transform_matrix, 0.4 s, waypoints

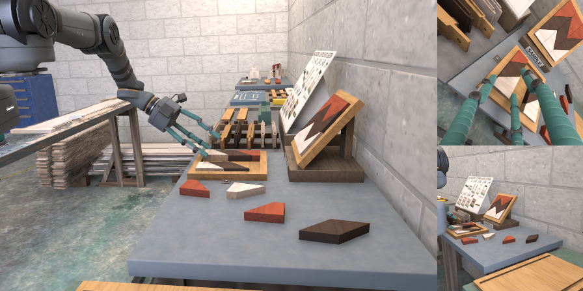R 587 408 53, 74 -30 -60, 55 -22 80, 65. Base. Camera 385 -559 338, 22 93 -28, 97 -25 -4
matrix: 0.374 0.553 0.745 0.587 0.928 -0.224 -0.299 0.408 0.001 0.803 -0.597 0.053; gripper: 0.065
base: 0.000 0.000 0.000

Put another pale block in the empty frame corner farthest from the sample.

matrix: 0.366 0.555 0.747 0.587 0.931 -0.219 -0.293 0.410 0.001 0.803 -0.596 0.051; gripper: 0.080
